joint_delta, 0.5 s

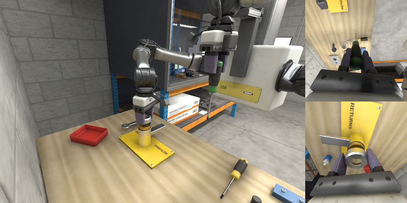R joints 107 30 -114 99 -78 73 126, 532 -126 144, 0 0 -100, 88 47 0, 55. L joints 141 25 -113 111 134 -79 155, 393 69 366, -1 2 -100, -99 12 1, 28. Torso joints 324. Base. Camera 804 343 426, -52 -78 -36, -84 55 2

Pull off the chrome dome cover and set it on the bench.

R525621490560486523442490 L500500500500500500500472 B500500500
